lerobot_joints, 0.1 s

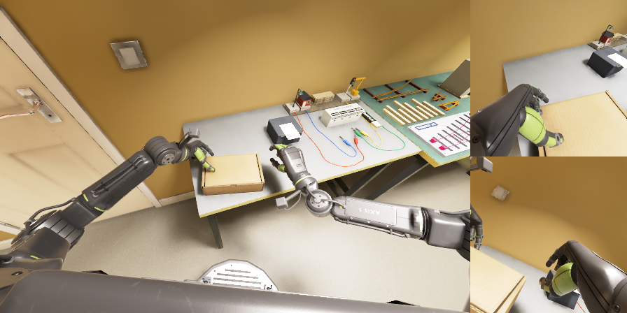R joints 50 51 -95 113 -58 -49 126, 498 -93 121, 68 41 -61, 61 16 78, 13, tips 15 27 124, 15 67 125, 7 44 74, -10 40 66, -21 39 60. L joints 26 41 -39 108 41 -60 70, 489 128 73, -3 -60 -80, -96 -20 18, 49, tips 16 -3 125, 15 -89 125, 6 -43 74, -10 -40 66, -21 -39 60. Torso joints 456. Base. Head 5 52. Camera 96 6 618, 61 5 -79, 8 -100 0
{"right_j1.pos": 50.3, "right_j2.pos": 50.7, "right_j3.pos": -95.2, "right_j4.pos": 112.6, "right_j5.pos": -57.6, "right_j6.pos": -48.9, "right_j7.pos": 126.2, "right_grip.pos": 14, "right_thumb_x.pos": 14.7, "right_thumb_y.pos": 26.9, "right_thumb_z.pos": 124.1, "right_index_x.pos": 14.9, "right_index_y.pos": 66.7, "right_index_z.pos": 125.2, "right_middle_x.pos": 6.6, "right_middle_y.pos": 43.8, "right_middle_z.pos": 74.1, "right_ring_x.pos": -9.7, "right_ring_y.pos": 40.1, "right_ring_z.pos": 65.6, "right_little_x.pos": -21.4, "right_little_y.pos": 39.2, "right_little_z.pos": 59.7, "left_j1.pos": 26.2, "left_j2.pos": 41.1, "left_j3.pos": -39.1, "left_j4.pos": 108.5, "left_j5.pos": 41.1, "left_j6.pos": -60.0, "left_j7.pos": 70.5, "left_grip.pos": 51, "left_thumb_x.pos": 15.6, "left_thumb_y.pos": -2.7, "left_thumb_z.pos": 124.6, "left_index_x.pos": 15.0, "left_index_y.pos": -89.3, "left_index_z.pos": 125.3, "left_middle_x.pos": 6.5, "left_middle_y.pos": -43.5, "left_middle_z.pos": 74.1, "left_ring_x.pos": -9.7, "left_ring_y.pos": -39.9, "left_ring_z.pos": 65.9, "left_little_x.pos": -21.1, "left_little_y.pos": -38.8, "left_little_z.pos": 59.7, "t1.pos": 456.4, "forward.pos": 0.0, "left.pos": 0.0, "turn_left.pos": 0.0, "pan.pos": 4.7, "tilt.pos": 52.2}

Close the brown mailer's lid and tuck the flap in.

{"right_j1.pos": 50.6, "right_j2.pos": 51.8, "right_j3.pos": -94.3, "right_j4.pos": 104.9, "right_j5.pos": -64.4, "right_j6.pos": -45.8, "right_j7.pos": 133.8, "right_grip.pos": 14, "right_thumb_x.pos": 15.0, "right_thumb_y.pos": 26.1, "right_thumb_z.pos": 124.3, "right_index_x.pos": 14.7, "right_index_y.pos": 66.7, "right_index_z.pos": 125.1, "right_middle_x.pos": 6.6, "right_middle_y.pos": 43.8, "right_middle_z.pos": 74.2, "right_ring_x.pos": -9.7, "right_ring_y.pos": 40.1, "right_ring_z.pos": 65.8, "right_little_x.pos": -21.1, "right_little_y.pos": 39.3, "right_little_z.pos": 59.2, "left_j1.pos": 25.9, "left_j2.pos": 40.9, "left_j3.pos": -39.2, "left_j4.pos": 108.5, "left_j5.pos": 40.3, "left_j6.pos": -59.7, "left_j7.pos": 70.7, "left_grip.pos": 34, "left_thumb_x.pos": 15.0, "left_thumb_y.pos": -7.6, "left_thumb_z.pos": 124.7, "left_index_x.pos": 15.0, "left_index_y.pos": -88.8, "left_index_z.pos": 125.3, "left_middle_x.pos": 6.5, "left_middle_y.pos": -43.5, "left_middle_z.pos": 73.9, "left_ring_x.pos": -9.7, "left_ring_y.pos": -39.8, "left_ring_z.pos": 65.9, "left_little_x.pos": -21.3, "left_little_y.pos": -39.3, "left_little_z.pos": 59.3, "t1.pos": 456.2, "forward.pos": 0.1, "left.pos": -0.1, "turn_left.pos": 0.0, "pan.pos": 4.7, "tilt.pos": 52.2}
